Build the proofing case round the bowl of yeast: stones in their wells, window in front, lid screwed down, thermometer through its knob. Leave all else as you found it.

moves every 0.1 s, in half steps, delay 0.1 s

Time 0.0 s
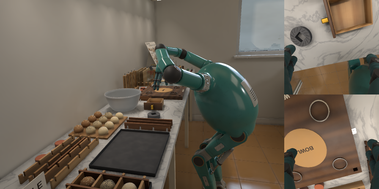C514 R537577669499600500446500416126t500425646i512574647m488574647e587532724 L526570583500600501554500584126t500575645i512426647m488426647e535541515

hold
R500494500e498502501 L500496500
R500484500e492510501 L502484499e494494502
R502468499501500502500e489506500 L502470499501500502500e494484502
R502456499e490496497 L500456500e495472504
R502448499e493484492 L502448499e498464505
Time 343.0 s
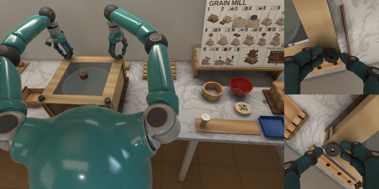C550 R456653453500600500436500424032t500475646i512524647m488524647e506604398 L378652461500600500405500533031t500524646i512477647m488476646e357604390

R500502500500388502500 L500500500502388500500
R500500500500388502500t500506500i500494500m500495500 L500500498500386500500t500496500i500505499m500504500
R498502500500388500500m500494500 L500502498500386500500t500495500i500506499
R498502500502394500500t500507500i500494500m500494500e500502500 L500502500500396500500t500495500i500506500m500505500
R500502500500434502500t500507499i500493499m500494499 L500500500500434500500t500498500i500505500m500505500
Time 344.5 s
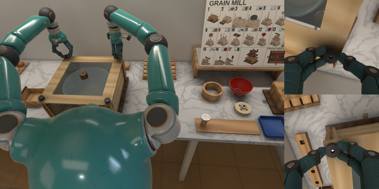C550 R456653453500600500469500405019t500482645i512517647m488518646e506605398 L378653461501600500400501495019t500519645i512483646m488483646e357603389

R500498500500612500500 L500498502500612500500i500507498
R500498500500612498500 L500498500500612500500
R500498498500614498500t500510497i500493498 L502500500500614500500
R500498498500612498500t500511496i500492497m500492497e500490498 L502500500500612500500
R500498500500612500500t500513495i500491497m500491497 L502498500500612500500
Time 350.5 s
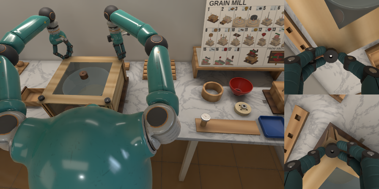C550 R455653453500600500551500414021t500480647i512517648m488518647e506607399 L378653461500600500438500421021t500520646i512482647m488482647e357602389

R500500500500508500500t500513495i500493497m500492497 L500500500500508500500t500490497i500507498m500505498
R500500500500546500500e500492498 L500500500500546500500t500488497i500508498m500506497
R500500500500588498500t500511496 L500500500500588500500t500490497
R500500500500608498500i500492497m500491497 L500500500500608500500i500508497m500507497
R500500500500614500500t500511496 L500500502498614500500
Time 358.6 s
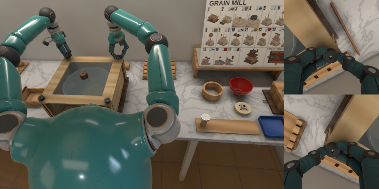C550 R456654453500600500408500460016t500482645i512516646m488515646e506605398 L378653461500600500433500575016t500517645i512484646m488483646e357604390

R500498498500590500500e500492498 L502498500498580500500
R500498498500572500500 L502498498500540500500
R500498500500558500500 L502498498
R500498500500554500500
R500498500500554500500
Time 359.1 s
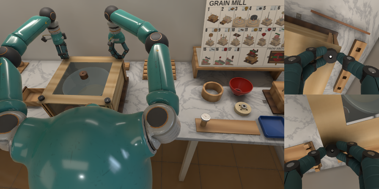C550 R456654453500600499406500533016t500482645i512516646m488515646e506604398 L378653461500600500484500599016t500517645i512484646m488483646e357605390

R498498500500554498500
R498498500500554498500
R498498500500554500500e500490498
R498498500500554500500
R498498500500554500500
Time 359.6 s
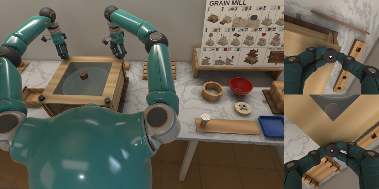C550 R456654453500600499433500575016t500482645i512516646m488515646e506603398 L378653461500600500484500599016t500517645i512484646m488483646e357605390

R498498500500554500500
R498498500500554500500
R498498500500548498500
R498498500500532500500
R498498500500522500500
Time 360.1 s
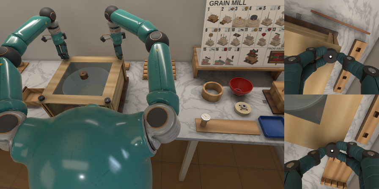C550 R456654453499600499475501597016t500482645i512516646m488515646e506603398 L378653461500600500484500599016t500517645i512484646m488484646e357605390

R498498500500520500500
R498498500500520500500
R498498500500518500500
R498498502500518500500
R498498502500518500500
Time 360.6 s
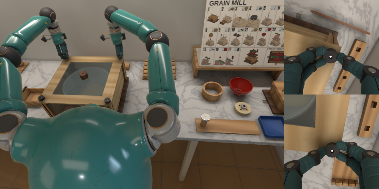C550 R456654453499600499493501600016t500482645i512516646m488515646e507603398 L378653461500600500484500599016t500517645i512484646m488483646e357605390

R498498500500520500500
R498498500500520500500
R498498502500518500500e495492497
R500498502500518500500
R500498502500528500500
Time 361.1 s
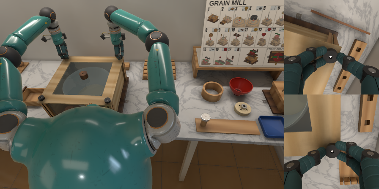C550 R455654453499600499510501600016t500482645i512514646m488516646e506602398 L378653461500600500484500599016t500517645i512484646m488483646e357605390

R500498502500542498500
R502498500500552498500t500530483i500481491
R502498500500554500500
R502498500500546500500
R504498499500534500500m500473487
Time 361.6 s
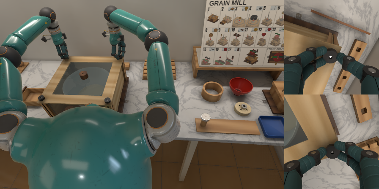C550 R455654453499600500545501589016t500482645i512513646m488517647e506601397 L378653461500600500483500599016t500517645i512484646m488483646e357605390

R502500498500484500500
hold
hold
hold
hold
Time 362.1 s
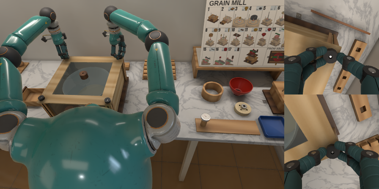C550 R455654453499600500545500589015t500483644i512513646m488517647e506602397 L378653461500600500483500599016t500517645i512484646m488483646e357605390

Rt500516494i500490496m500485495
Rt500499500i500499500m500499500 L502500498500506500500
Rt500499500i500501500m500501500 L502500498500524500500
Rt500498500i500502500m500502500 L502498498500544500500
R500500498t500497500i500503500m500503500 L502500498500554500500
Rt500496500i500507500m500505500 L500500498500556500500
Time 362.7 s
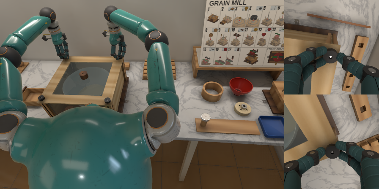C550 R455654453499600500545501589021t500480645i512515646m488520647e506602397 L379653461500600500505500600016t500517645i512484646m488484646e357605390

Rt500495500i500509500 L500500498500556500500
Rt500498500i500509500 L500500498500556500500
R500498500i500504500m500501499 L500500498500556500500
Ri500500501 L499500496500556500500
L499500496498556500500
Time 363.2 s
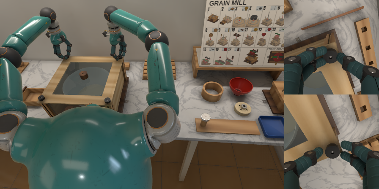C550 R455654453499600500545501589032t500476645i512525646m488524647e506602397 L379653461500600500553500585016t500517645i512484646m488484646e357606390

Ri500499500 L499500496498556500500
L499500496500556500500
L497500496500558500500
Rm500499500 L497500496500558500500
L497500496500554500500
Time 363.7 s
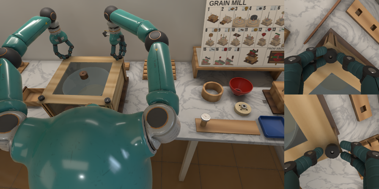C550 R455654453499600500545501589031t500476645i512523646m488524646e506602397 L379653461500600500588500548016t500517645i512484646m488484646e357606390

L497500496498542500500
L497500496498528500500
L497500496500522500500
L497500496500520500500
L495500497500520500500
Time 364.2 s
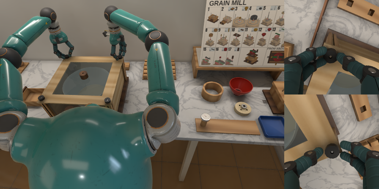C550 R455654453499600500545501589031t500476645i512523646m488523646e506602397 L379653461500600500598500520016t500517645i512484646m488484646e357606390

L500500500500494500500
Li500525488m500522490
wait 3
Lt500483492i500515494m500513495
Lt500498500i500502500m500501500
Lt500501500i500499500m500499500
Lt500502500i500498500m500498500
Lt500503500i500497500m500497500
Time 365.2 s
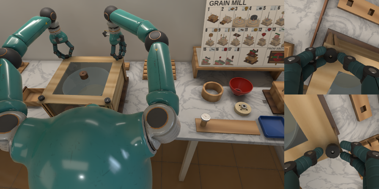C550 R455654453499600500545501589031t500476645i512523646m488523646e506602397 L379653461500600500598500521020t500520646i512481647m488482646e357606390

Lt500506500i500494500m500493500
Lt500506500i500494500m500493500
Lt500504500
Li500498500m500498500
hold
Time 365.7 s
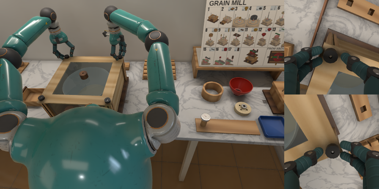C550 R455654453499600500545501589031t500476645i512523646m488523646e506602397 L379653461500600500598500521034t500526646i512475647m488475646e357607390

R500490500t500498500i500502500m500502500 L500492500
R500472500 L500478500
R512460490500494500500i500501500 L500462500
R539466467500484498500 L500450498
R568482446499478496500t500492500i500508500m500508500 L502446500
R589504430501476494500t500487500i500513500m500513500 L502454500
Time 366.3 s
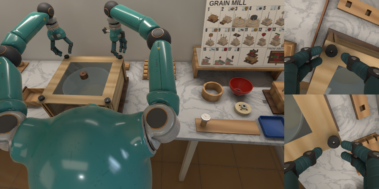C550 R458647450500600500540500591034t500474645i512525646m488525646e511598396 L379646461501600500598499521034t500526646i512475647m488475646e359603390

R598520422501474494500e627492461 L502470500
R601526417499474494500e622496452
R601526417499474494500e614500445
R599530418497474496500e607506439 L498502500
R599530418497474494500
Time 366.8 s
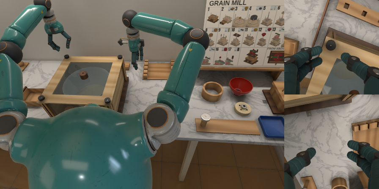C550 R485651430505600502518497598059t500461645i512537646m488537646e544596386 L379639461500600500598500521034t500526646i512475647m488475646e362600390

R599526418499474494500
R599530418499474494500
R601532417499474494500
R601530417499474494500
R599530418499474494500
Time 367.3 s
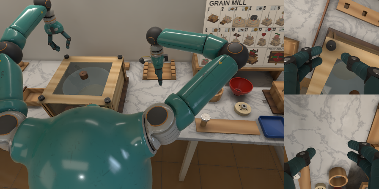C550 R512659408509600504493497600059t500461645i512538646m488538646e569599363 L379639461500600500598500521034t500526646i512475647m488475646e362600390

R599530418499474494500
R599532418499474496500
R600532420499474494500
R599532418499474494500
R594532421499476494500e497492356
